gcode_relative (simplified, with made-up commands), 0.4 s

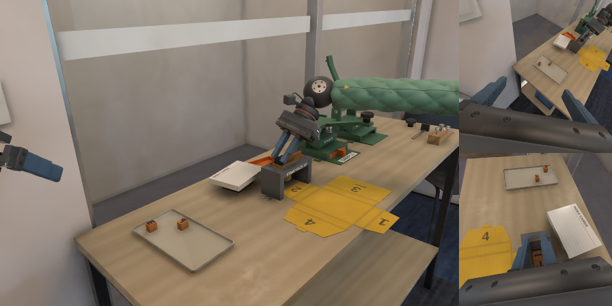R 800 -221 114, -3 66 -75, 95 25 19, 21. L 614 364 300, 59 -50 -63, -67 -74 -4, 110. Camera 99 313 478, 82 -44 -37, -49 -87 -4

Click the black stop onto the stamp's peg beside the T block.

T1 G91 G1 X4.3 Y0.8 Z-1.6 A-2.4 B8.2 C-0.3 S0.0
T2 G91 G1 X0.4 Y0.1 Z-0.2
